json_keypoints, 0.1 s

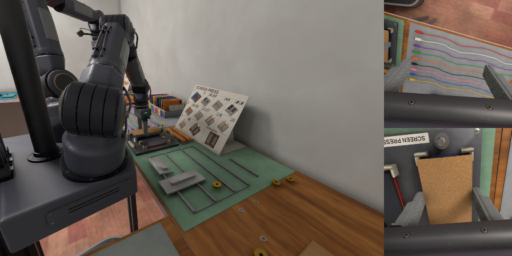R 387 191 52, 0 0 -100, 18 98 0, 71. L 321 482 364, 0 0 -100, 0 100 0, 110. Base. Camera -60 -624 408, 66 66 -35, 72 -69 4
{"right": {"points": [387.1, 191.3, 172.3, 378.6, 146.5, 52.4, 395.2, 236.1, 52.3]}, "left": {"points": [320.9, 482.0, 484.5, 320.6, 546.8, 364.4, 320.7, 416.8, 364.6]}, "base": [0.0, 0.0, 0.000]}

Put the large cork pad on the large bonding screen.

{"right": {"points": [387.2, 191.2, 169.5, 379.2, 148.6, 49.6, 394.9, 233.7, 49.5]}, "left": {"points": [321.0, 481.8, 484.4, 320.9, 546.8, 364.4, 320.9, 416.8, 364.4]}}
